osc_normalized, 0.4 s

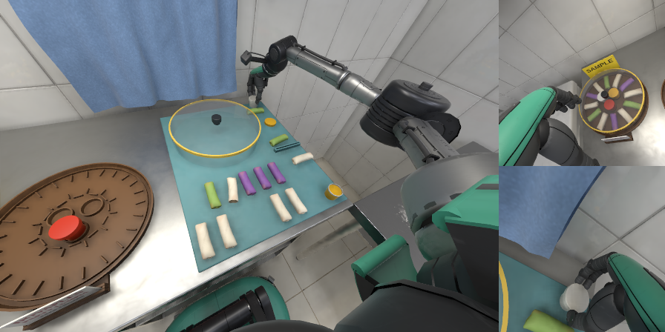R 728 -360 48, 0 1 -100, 100 -8 0, 39, tips 15 18 124, 24 72 126, 7 72 125, -10 42 59, -21 41 54. L 337 480 299, 0 0 -100, -94 -33 0, 96, tips 15 12 123, 21 -106 124, 4 -106 125, -13 -107 122, -28 -104 102. Base. Head -26 38. Camera 180 -38 388, 53 -34 -77, -43 -90 11

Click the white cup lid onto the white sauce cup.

[-0.001, -0.005, -0.001, 0.000, 0.000, 0.000, 0.07, -0.005, -0.058, 0.006, -0.001, 0.038, 0.007, 0.000, 0.043, 0.005, 0.000, 0.000, 0.000, 0.000, 0.000, 0.000, 0.000, 0.000, 0.000, 0.000, 0.000, 0.000, -1.00, 0.000, 0.000, 0.000, 0.000, 0.000, 0.000, 0.000, 0.000, 0.000, 0.000, 0.000, 0.000, 0.000, 0.000, 0.000, 0.000, 0.000, 0.000, 0.000, 0.000]
